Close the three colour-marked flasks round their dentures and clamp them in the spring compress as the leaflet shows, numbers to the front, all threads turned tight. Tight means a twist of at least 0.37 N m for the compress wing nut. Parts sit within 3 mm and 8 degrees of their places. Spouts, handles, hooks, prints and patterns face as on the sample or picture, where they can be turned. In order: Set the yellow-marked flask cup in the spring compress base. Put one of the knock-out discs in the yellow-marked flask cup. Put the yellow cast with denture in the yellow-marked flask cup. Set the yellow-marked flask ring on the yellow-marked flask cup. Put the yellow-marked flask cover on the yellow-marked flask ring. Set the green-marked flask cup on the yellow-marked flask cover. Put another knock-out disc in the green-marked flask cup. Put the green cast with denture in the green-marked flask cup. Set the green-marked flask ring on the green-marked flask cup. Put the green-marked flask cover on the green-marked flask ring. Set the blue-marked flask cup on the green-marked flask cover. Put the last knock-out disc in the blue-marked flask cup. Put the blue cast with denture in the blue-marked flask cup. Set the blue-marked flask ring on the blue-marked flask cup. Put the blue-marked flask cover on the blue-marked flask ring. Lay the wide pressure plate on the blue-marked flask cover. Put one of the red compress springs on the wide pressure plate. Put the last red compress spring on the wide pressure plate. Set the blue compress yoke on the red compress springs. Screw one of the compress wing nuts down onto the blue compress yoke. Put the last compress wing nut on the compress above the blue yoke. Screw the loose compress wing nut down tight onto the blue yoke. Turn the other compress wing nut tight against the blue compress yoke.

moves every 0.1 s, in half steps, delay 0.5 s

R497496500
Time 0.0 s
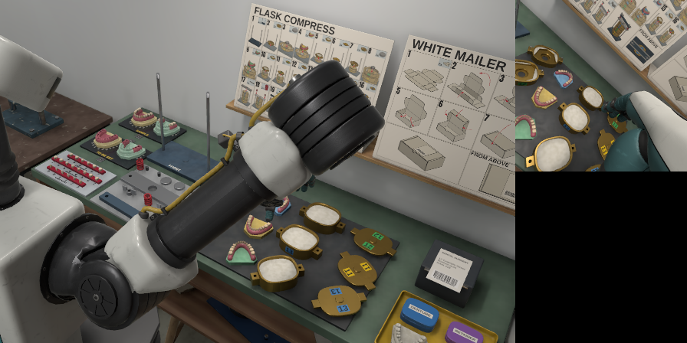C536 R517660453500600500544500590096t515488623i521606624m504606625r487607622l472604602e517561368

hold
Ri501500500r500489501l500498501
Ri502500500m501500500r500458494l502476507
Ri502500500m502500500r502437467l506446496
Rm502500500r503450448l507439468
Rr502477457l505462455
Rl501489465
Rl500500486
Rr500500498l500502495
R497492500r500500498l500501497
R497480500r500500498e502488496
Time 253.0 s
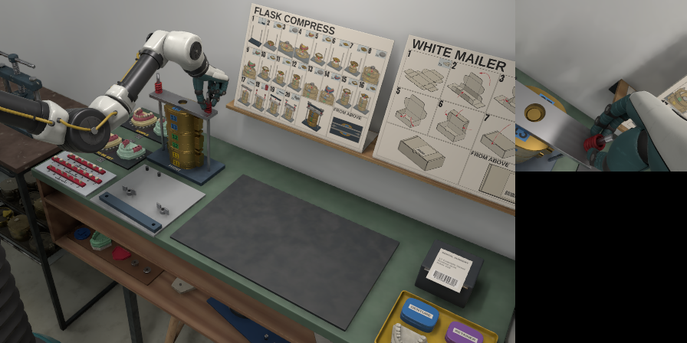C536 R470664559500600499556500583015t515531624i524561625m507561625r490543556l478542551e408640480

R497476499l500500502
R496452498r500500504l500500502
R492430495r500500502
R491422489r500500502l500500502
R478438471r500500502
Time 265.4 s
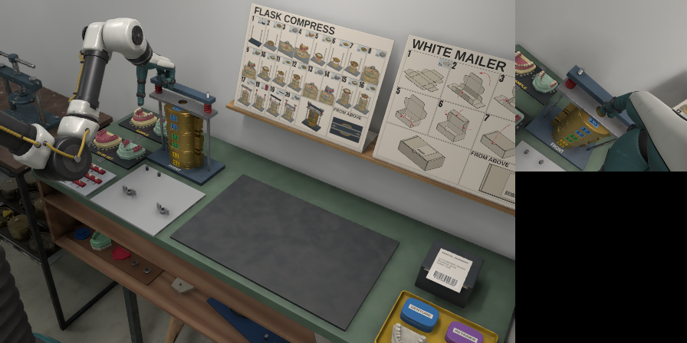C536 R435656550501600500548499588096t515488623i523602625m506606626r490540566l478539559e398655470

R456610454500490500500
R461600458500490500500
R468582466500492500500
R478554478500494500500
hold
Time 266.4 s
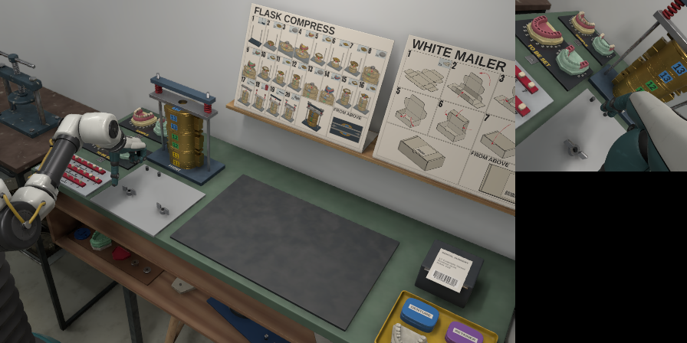C536 R417703529500600500532500595096t515487623i523606624m506606626r490540566l478539559e381668433

Ri496500500m498470495
Ri494500500m499446475
Ri493500499m501449459
Rm501470457
Ri498500500m501491474
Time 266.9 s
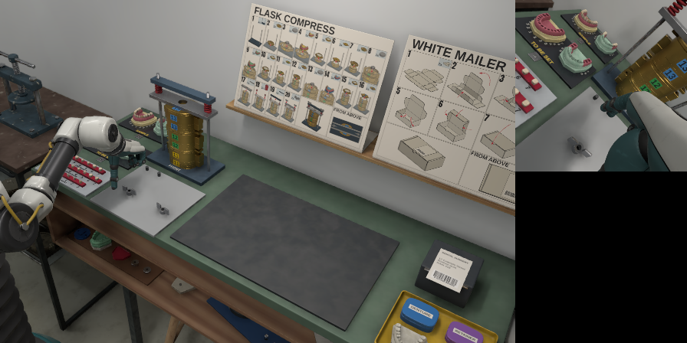C536 R416705529500600500532500595096t515487623i523606624m506606626r490540566l478539559e381668432

hold
Rm500500496
hold
Rt500511502i500495502
R498504501t500517502i500489502
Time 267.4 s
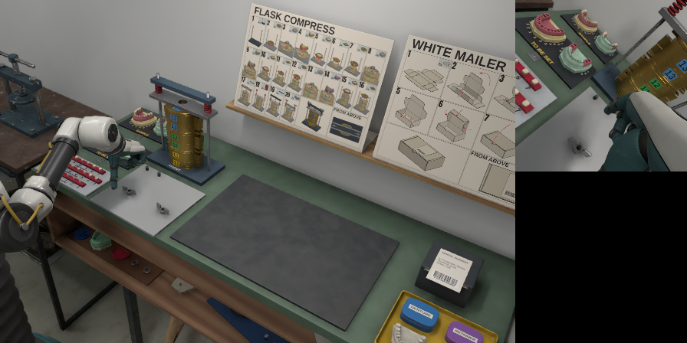C536 R416704529500600500532500595072t515487623i515606623m506544581r490540566l478539559e381668433

R498510501t500515501i500489501
R499516503t500510500i500488500
R499516503t500510499i500490499
R499516503t500513500i500489500
R498516504t500512500i500488500
R498516504t500511500i500487500
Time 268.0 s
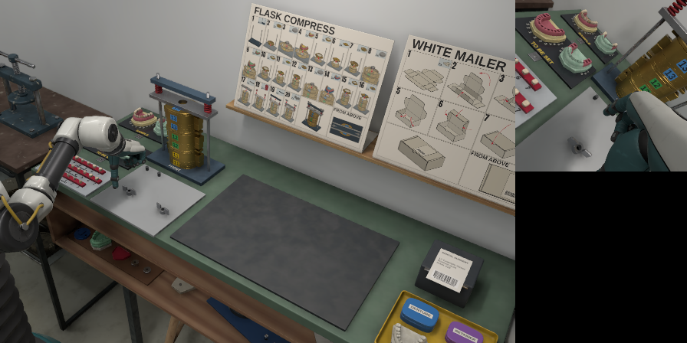C536 R416705529500600500532500595060t515497625i515600625m506544574r490540566l478539559e381668433

R499518503t500509500i500488500
R500516504t500508500i500490500
R500518504t500501499i500497499
R499524503t500502500i499496500
R498532501t500502499i500497499
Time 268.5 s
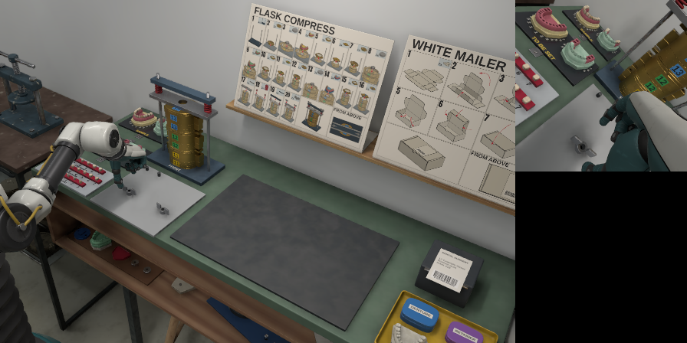C536 R417709530500600500532500595031t515516625i516581625m506544574r490540566l478539559e379668433

R498532501t501507499i501493499m500500497r500500498l501500498
R498524501t500501500i500499500m500500501r499500500l501500500
R498512501t500503500i500497500m500500499r500500499l500500499
R498506501t499499500i499501500m500500501r500500501l500500501
R498502501t500505499i500496499m500500499r500500499l500500499
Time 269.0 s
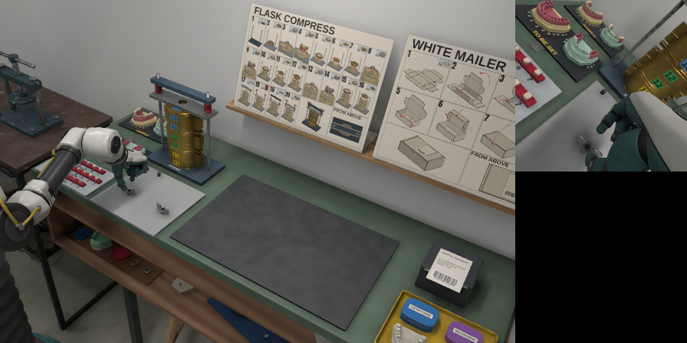C536 R417714530500600500532500595017t515524624i515569625m506544574r490540566l478539559e377669435

Rt500503501i500498501m500500501r500500501l500500501
hold
Rt500497501i500498501
Ri500495500
Rt500503499i500497499
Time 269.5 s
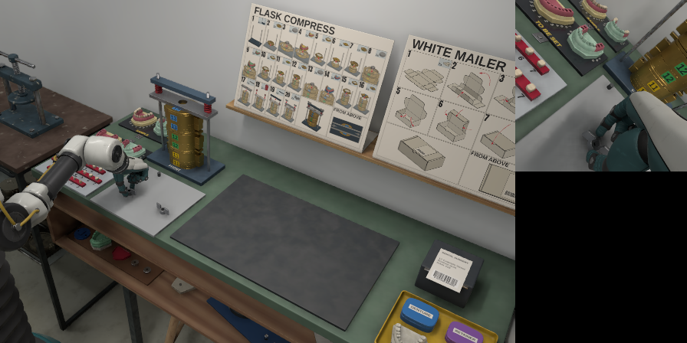C536 R417720530500600500532500595010t515529624i516564625m506543573r490540565l479539558e375670435

Rt500509498i500494498m500500499r500500499l501500499
Rt501511498i501494498m500500497r500500497l501500497
hold
Ri501493498m500500497r500500497l501500497
Rm500500497r500500497l500500498
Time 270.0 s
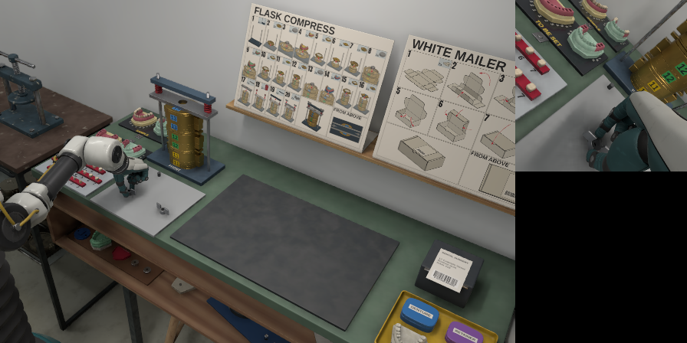C536 R417720530500600500532500595008t515529625i516561626m506543574r490540566l478539559e375670435

Ri501492497m500500497l500500498
R498498501m500500497r500500497l500500498
R499500503m500500497l500501498
Rm500500497r500501497l500501498
Rm500500497l500501498
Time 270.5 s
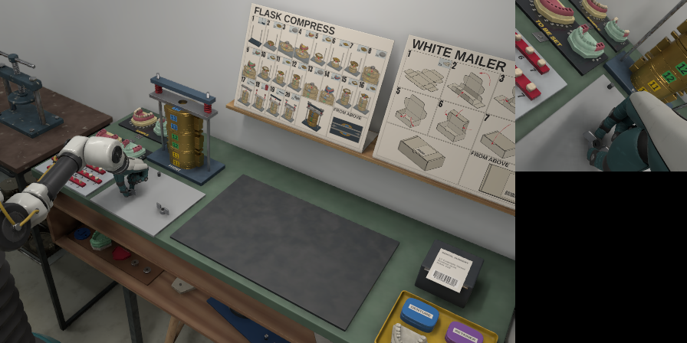C536 R417720530500600500532500595005t515532625i516560625m506544571r490540563l479539556e375670435

hold
Rm500501498r500501498l500501499
hold
R499488503
R500470507500498500500m500500499r499502499l500501499
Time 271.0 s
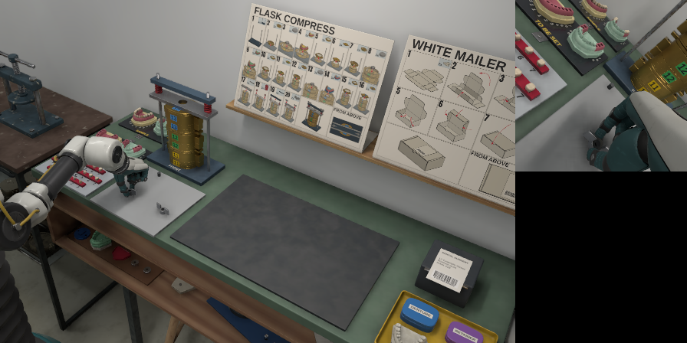C536 R417720531500600500532500595005t515532625i516560625m506544566r490540558l479540553e375670436

R503438521500492500500
R507408540500484500500
R510388557500476500500
R510380568500472500500
R512382574500470500500
R513384576500468500500
R513384576500468500500
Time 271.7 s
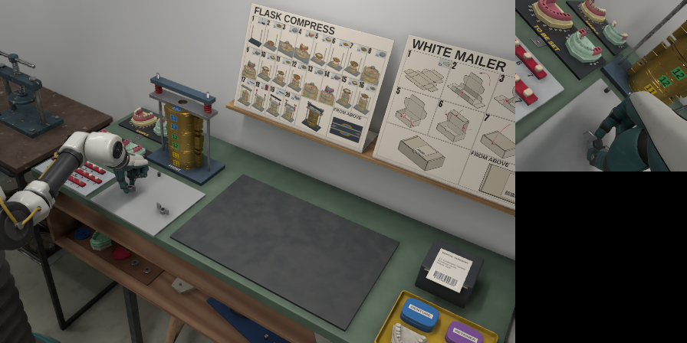C536 R417715532500600500530500595006t515532625i516560625m507545563r490543556l478542551e377669436

R513384576500468500500
R513386576500468500500
R513386576500468500500
R515386580500468500500
R518390580500468500500
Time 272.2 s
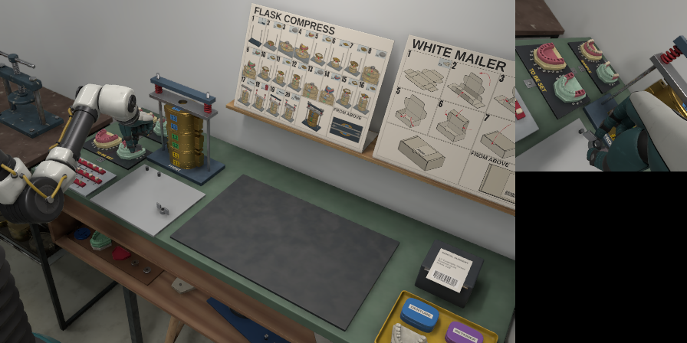C536 R420689547500600500509500600006t515532625i516560625m507545563r490543556l478542551e389664453

R523404582500470500500t500509497
R529426580502472499500
R531452572502476499500
R529482557502480499500
R523498538502488499500
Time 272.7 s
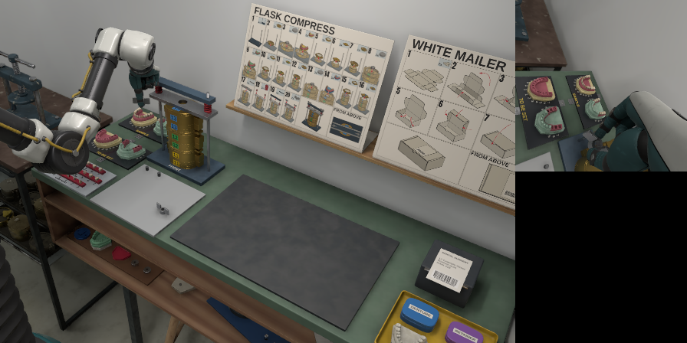C536 R424663565500600500483500599006t515532625i516560625m507545563r490543556l478542551e396651480

R511504519
hold
R496498498500500500500
R496496498
R496496498
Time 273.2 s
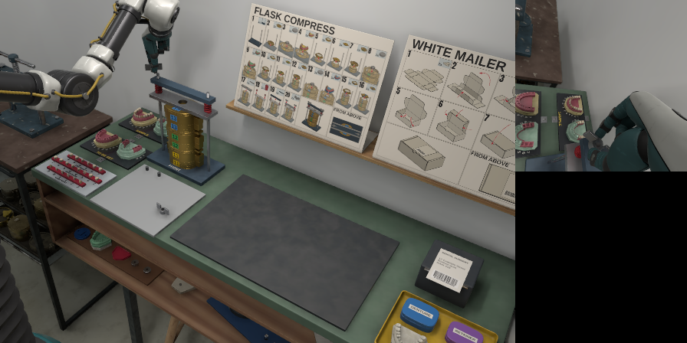C536 R431649583500600500462500592006t515532624i516560625m507545563r490543556l478542551e398627503

hold
R497500495
R496504493
R496508493
R495508496
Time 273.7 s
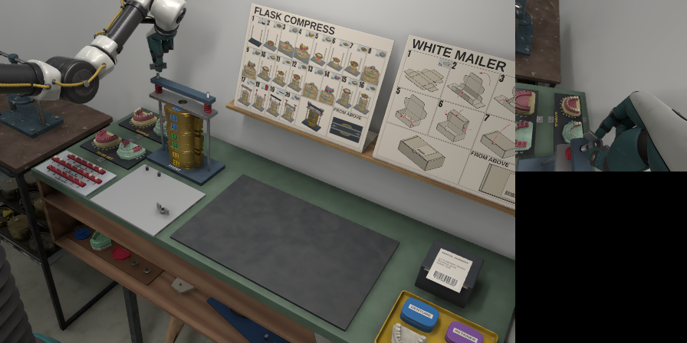C536 R433650586500600500459500591006t515532624i516560625m507545563r490543556l478542551e398623505

R496508498
R497508499
R497508499
R497508499
hold
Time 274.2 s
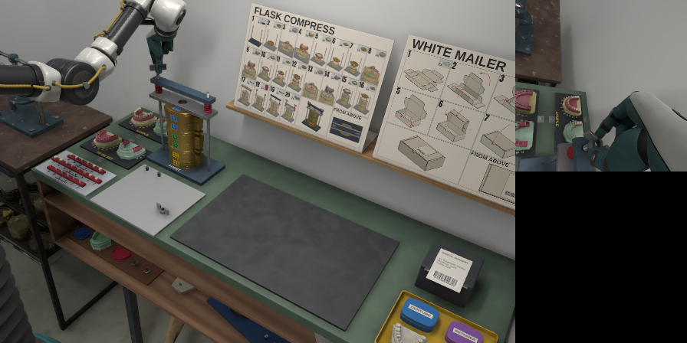C536 R433651585500600500459500591006t515532624i516560625m507545563r490543556l478542551e398624504

hold
R497498499
hold
hold
Rt501506499i501496499
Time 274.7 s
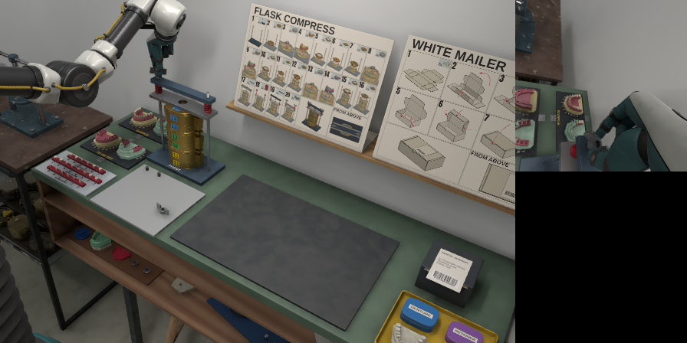C536 R433654585500600500459500591006t515531624i516560625m507545563r490543556l478542551e398625504

R497492499t500501500i500499500
R500488496t500499500i500502500
R501484495t499497500i499504500
R513486495t500493500i500508500m500500502r500499501l500499501
R523490496t500490500i500512500r500499502l501497503
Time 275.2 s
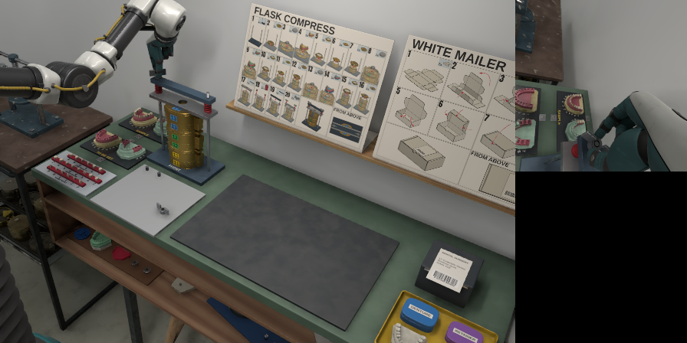C536 R433654585500600500459500591006t515531624i516560625m507545563r490543556l478542551e398626504

R536496483m500499507r500498506l500499503
R541498467m500500506r500499504l501498505
R528498449m500500506r500499506l500500504
R501496443m500500505r500499505l501500502
R472498449i499497500l500500502
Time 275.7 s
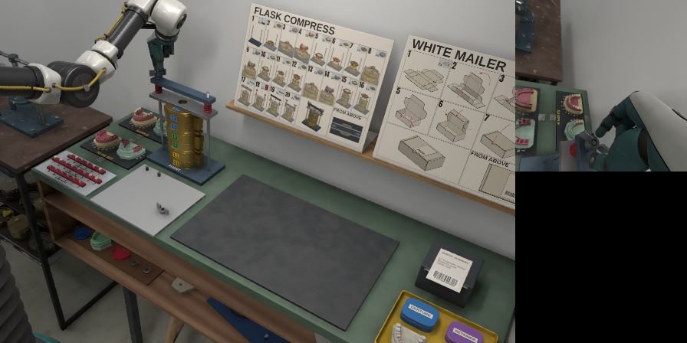C536 R434653585500600500459500591012t515527625i515564625m507545563r490543556l478542551e398625504

R449498465i500495500r500500502
R439498495l500500502
R442498523i502494500
R461498549l501500501
R489498560
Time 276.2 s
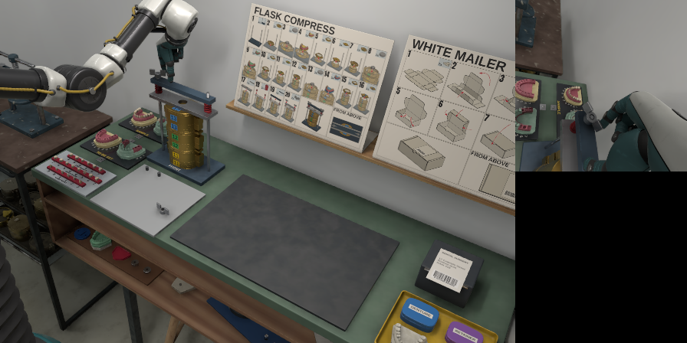C536 R441653578500600500459500591027t515520624i515578625m507544572r490540564l478540557e403627498

R521498550i500504501
R545498532i500506501l500499501
R553496499i499506501
R551496472i499506501
R528496449i499503500
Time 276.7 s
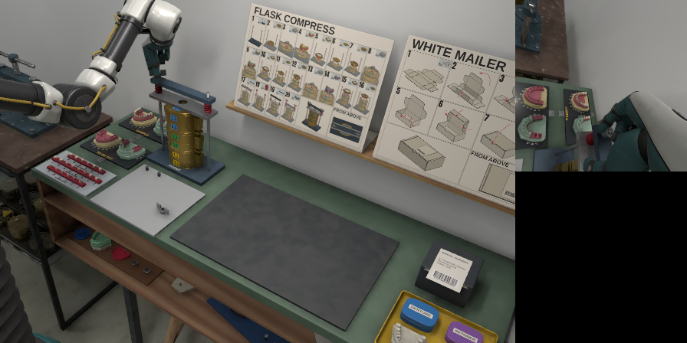C536 R431653577500600500460500592022t515519625i515569625m507544574r490540566l478540559e399633497

R502496441i499500499
R469498448
R447498466i500495499
R437498496i501493500
R442496523i502494500
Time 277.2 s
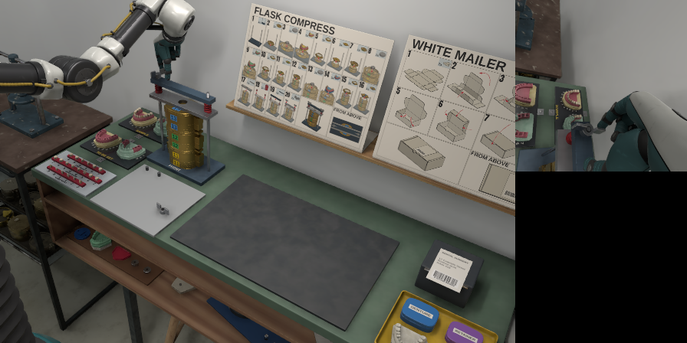C536 R439653583499600500459500591026t515519625i516576626m507544574r490540566l478539560e401622503

R462498546i501498500
R488498558
R521500550i500504501
R543498533i500505501
R554496500i500506501
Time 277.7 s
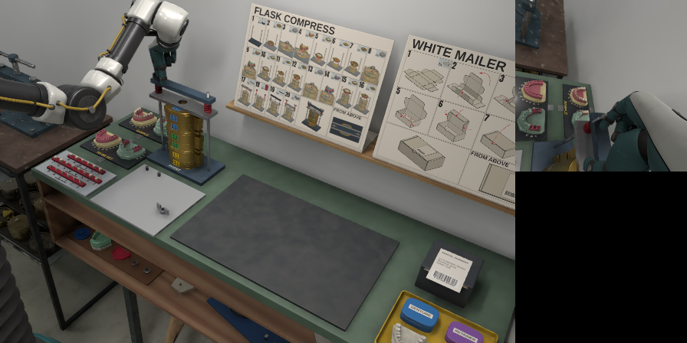C536 R435653574500600500460500592025t515519625i514574625m507544574r490540566l478539560e402634494

R549496473i499505500
R528496449i499503500
R502496441
R471498447i499497500
R449498465i500495500
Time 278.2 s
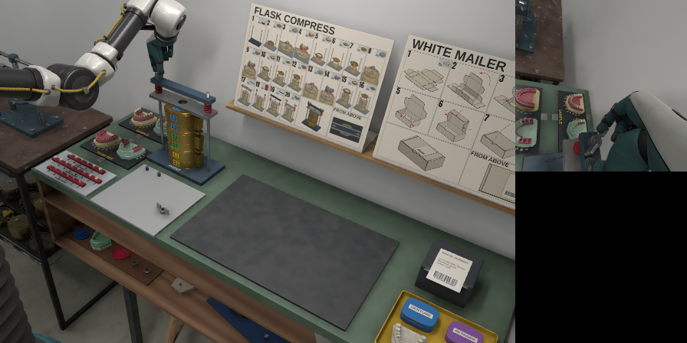C536 R434653584499600499459500591023t515519625i516571625m507544574r490540566l478539560e399625503

R437498496i501493500
R441498521i502493500
R460498547
R488498558
R519498551i500504500
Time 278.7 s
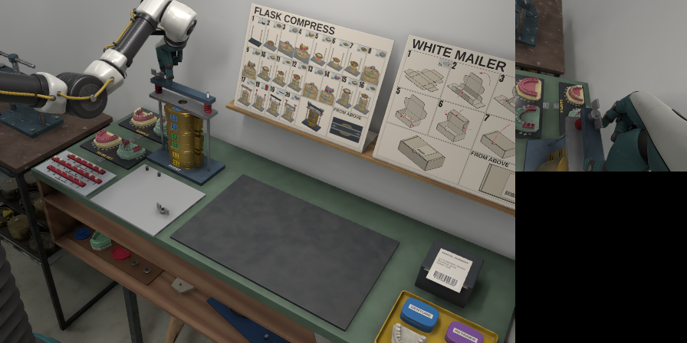C536 R440653575500600500460500591028t515519625i514580626m507544574r490540566l478539560e404630496

R543498533i500505500
R554496500i499506500
R549496473i499507500
R528496449i499504500
R502496441i499501500
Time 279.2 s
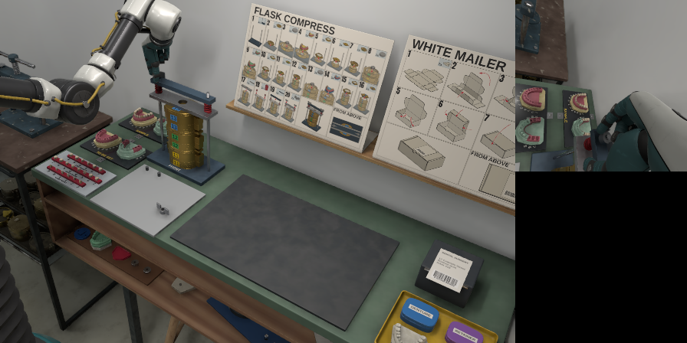C536 R431653580500600500460500591022t515519625i516569625m507544574r490540566l478539560e398631499

R471496447i499497500
R449498465i500495500
R439498495i501493500
R441498521
R459498545i502498500
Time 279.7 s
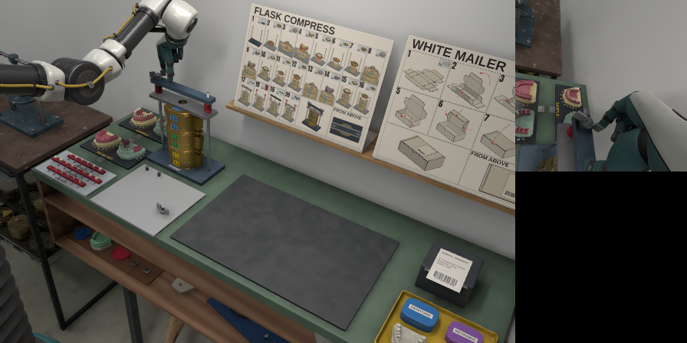C536 R441654580500600500459500591027t515519625i515579625m507544574r490540566l478539560e403624501

R485500558
R520498553i500503501
R543498533i500505501
R553496499i499505501
R549496473i499505500
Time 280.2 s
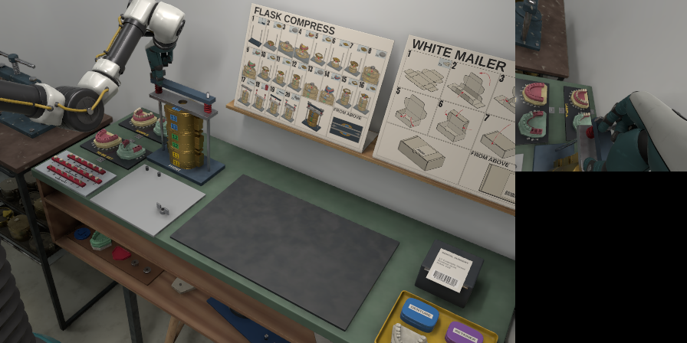C536 R433654575500600500460500592023t515519625i514572625m507544574r490540566l478539560e401635495

R530496461
R509494464i499500500
R498488478i499497500
R495480491i499494500
Ri500492499
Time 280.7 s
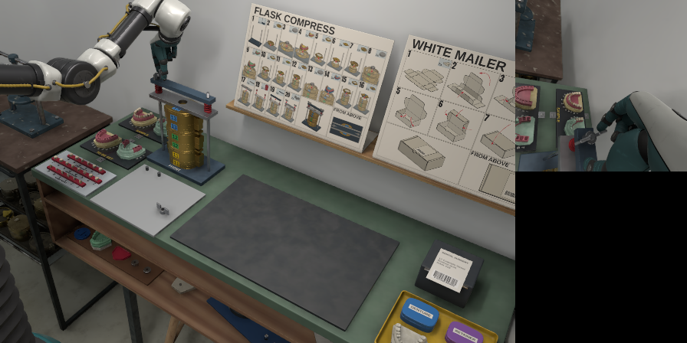C536 R436654584499600499459500591024t515519625i516573626m507544574r490540566l478539560e400623504

Ri500490499
Ri501490499
Ri501490499
Ri502490499
R497492495i502490498
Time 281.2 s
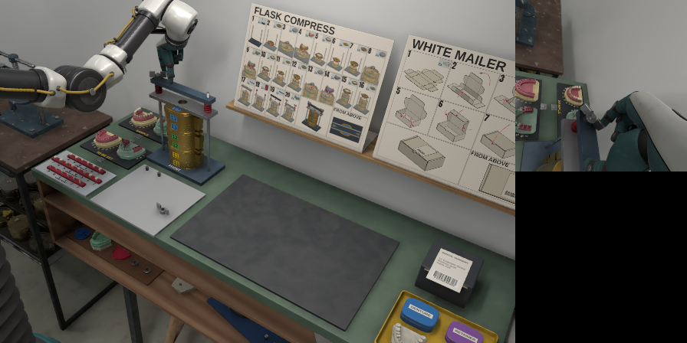C536 R441653579500600500459500591028t515519625i514581626m507544574r490540566l478539560e403625500

Ri502490498
Ri502490498
hold
Ri501491499
hold
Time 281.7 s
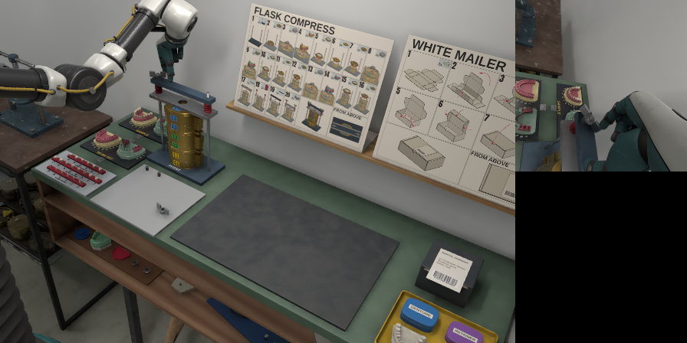C536 R441652579500600500459500591026t515519625i514577626m507544574r490540566l478539560e403625500

hold
hold
hold
R496476493
R496464486500504500500
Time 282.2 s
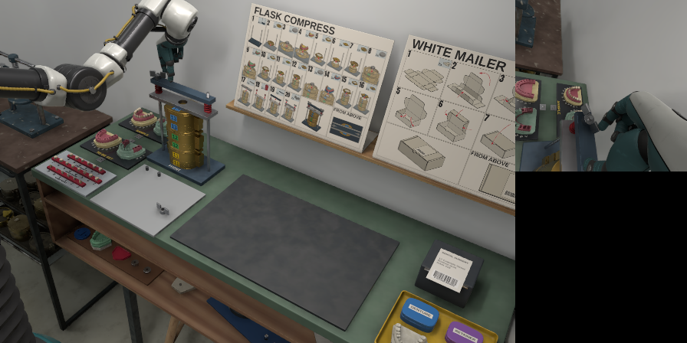C536 R441652579500600500459500591025t515519625i515574625m507544574r490540566l478539560e403625500

R493472460500510500500i501494499
R488500433500516500500t500505500i500497501
R487530408500524500500i499499501
R488548393500530500500t500505500
R492568393498532501500t500503499i500498499
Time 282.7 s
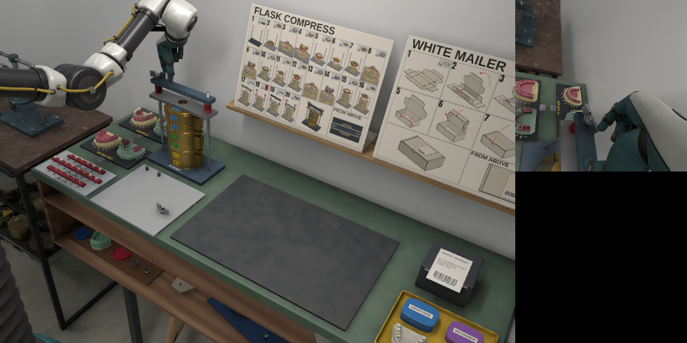C536 R441652579500600500459500591024t515519625i515573625m507544574r490540566l478539560e403625500

R495580398498532501500t501512497i502489497m500500499r500500498l501501498
R499588405498532501500t500503500i500498500m499500500r500500501l501500500
R503592407500532500500t501510498i501492498m500500498r500500499l500500498
R504592409500532500500t499496502i498507502m500500501r500500501l500500501
R506592408500532500500t499496501
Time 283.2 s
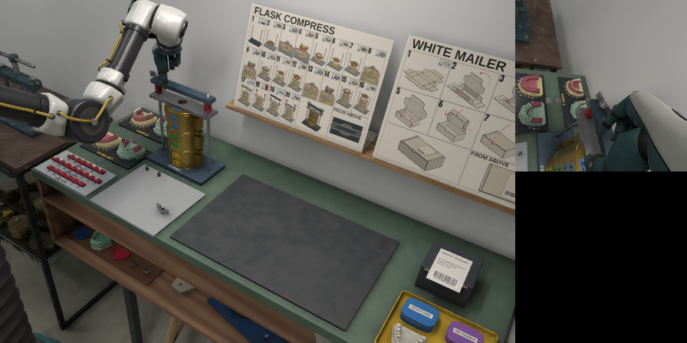C536 R439653564500600500474500596016t515524625i515566625m507544574r490540566l478539560e408639482

R506592408500532500500
R506592405500532500500i500503500
R507592407500532500500
R508590409500532500500
R507580421500528500500
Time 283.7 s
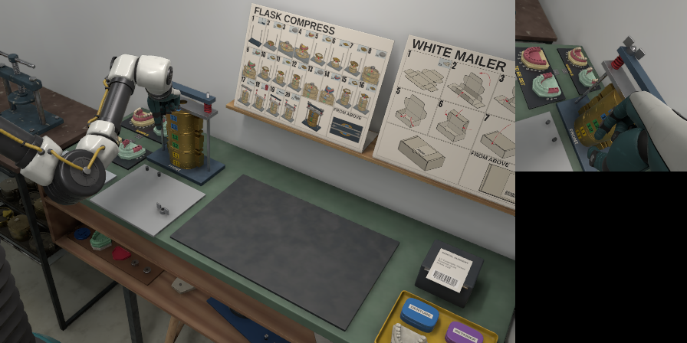C536 R440674541500600500500500600004t516533623i516559624m506544573r490540565l479539559e413648446

R504564437500522500500
R502536464500512500500
hold
hold
hold
